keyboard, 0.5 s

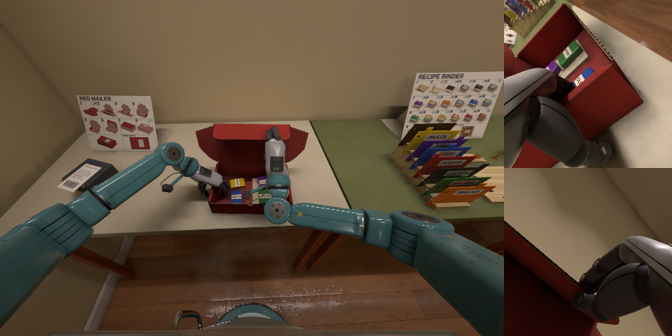R 57 331 431, 2 13 99, 1 -99 13, 0, tips 16 40 124, 22 55 125, 8 55 126. L -136 548 363, -1 100 0, -100 -1 -5, 41, tips 15 -20 125, 21 -78 126, 4 -73 125. Base. Head 0 48. Camera 566, 0 74 67, 100 0 0

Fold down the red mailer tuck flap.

R> z20 thumb 0 -12 0 index 1 14 0 middle -2 14 -1 L> x31 thumb 1 -14 -4 index 0 7 -2 middle 0 2 -2
